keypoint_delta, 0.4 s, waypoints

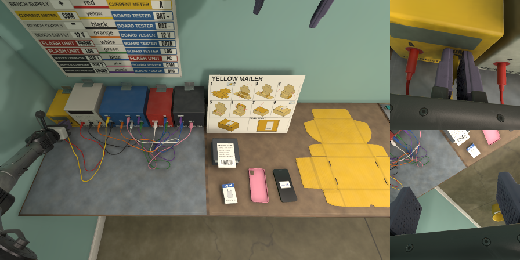R 172 179 355, 0 100 0, 90 0 -43, 94. L -644 760 449, 0 53 85, 100 0 0, 10. Base. Camera 823, 0 88 48, 100 0 0

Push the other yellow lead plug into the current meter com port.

R500501500 L499500498514500500490500500 B500500500
